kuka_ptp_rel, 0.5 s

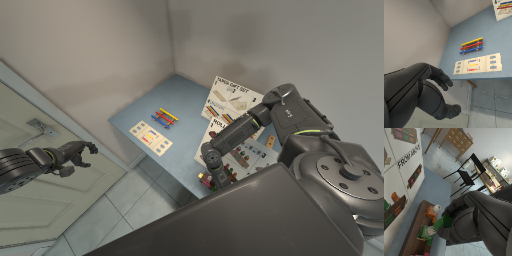R joints 72 46 -128 124 85 -70 -114, 189 -203 129, 0 0 -100, -98 -21 0, 17, tips 13 25 104, 19 54 105, 5 54 105, -9 36 47, -18 35 43. L joints 110 78 -125 136 52 -49 52, 423 242 320, 0 0 -100, -94 33 0, 36, tips 13 -15 104, 20 -63 105, 6 -63 105, -8 -34 55, -18 -32 50. Torso joints 939. Base. Camera 120 -27 758, 53 -22 -82, -38 -92 0

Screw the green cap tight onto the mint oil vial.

R: PTP_REL {A1 -2.91, A2 -1.91, A3 -0.06, A4 -4.46, A5 -0.91, A6 1.69, A7 -1.63}
R: GRIP(1.7)
L: GRIP(35.6)
